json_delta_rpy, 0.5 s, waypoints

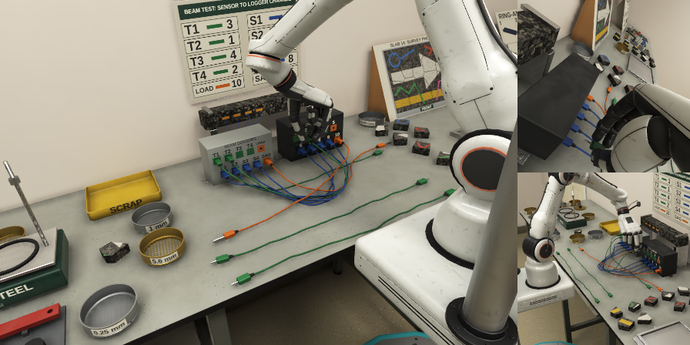R 589 26 111, 3 -1 -100, -6 -100 0, 9, tips 21 51 176, 33 81 178, 8 82 177, -14 60 80, -31 60 73. Base. Camera -234 552 539, 80 -34 -49, -44 -90 -9

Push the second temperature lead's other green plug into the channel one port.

{"arm": {"position": {"x": 12.2, "y": 3.8, "z": -15.6}, "rotation": {"roll": 0.3, "pitch": -0.4, "yaw": 1.1}, "grip": 0.00, "thumb": {"thumb_x": 3.3, "thumb_y": 28.5, "thumb_z": -10.8}, "index": {"index_x": -2.5, "index_y": -14.4, "index_z": -5.3}, "middle": {"middle_x": -0.6, "middle_y": -11.7, "middle_z": -5.5}, "ring": {"ring_x": -0.2, "ring_y": 0.3, "ring_z": -0.4}, "little": {"little_x": 0.5, "little_y": 0.0, "little_z": 0.0}}, "base": {"forward": 0.1, "left": 0.1, "turn_left": 0.0}}
